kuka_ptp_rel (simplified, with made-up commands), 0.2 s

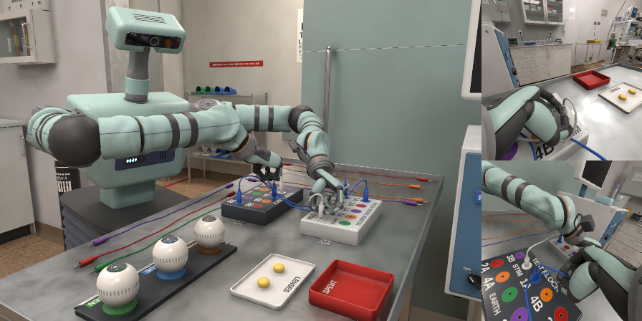R joints 101 37 -72 102 -115 54 -132, 468 135 950, -32 39 -87, 78 63 0, 0, tips 10 42 87, 18 34 86, 5 38 53. L joints 80 70 -68 105 71 -37 99, 619 134 906, 7 -68 -72, -99 -11 0, 1, tips 16 -31 90, 16 -50 92, 6 -38 53. Torso joints 158. Base. Camera 1063 -518 1194, -71 67 -21, 69 73 0

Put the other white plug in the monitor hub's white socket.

R: PTP_REL {A1 -0.01, A2 0.05, A3 0.01, A4 0.04, A5 0.02, A6 -0.01, A7 -0.01}
R: SET_thumb({thumb_x -0.2, thumb_y 0.9, thumb_z 1.7})
R: SET_index({index_x -0.1, index_y 0.4, index_z 3.0})
L: PTP_REL {A1 -0.20, A2 -0.35, A3 0.05, A4 -0.10, A5 -0.55, A6 -0.07, A7 0.36}
L: GRIP(0.0)
